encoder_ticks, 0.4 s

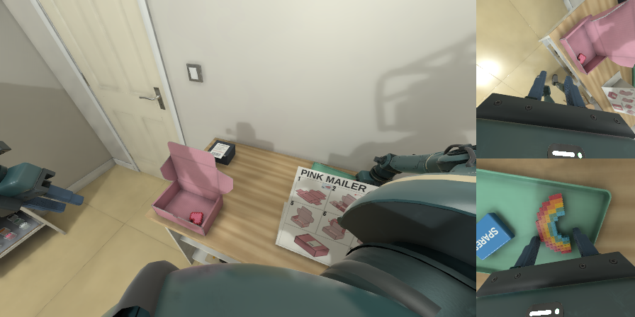R joints 44 80 -97 44 133 -41 -16, 274 -741 818, 15 -9 -98, -59 -81 -1, 66. L joints 76 63 -67 110 -87 83 -143, 458 238 1096, 15 -30 -94, -17 -95 27, 36. Torso joints 486. Base. Head -25 42. Camera 105 -35 1421, 67 -31 -67, -42 -91 0
2548,2955,943,2549,3560,1586,1861,66,2915,2761,1284,3295,1062,2995,423,36,486,0,0,2048,1763,2525

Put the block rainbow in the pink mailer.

2544,2952,946,2541,3569,1582,1852,60,2915,2760,1284,3295,1062,2995,423,36,486,0,0,2048,1763,2525
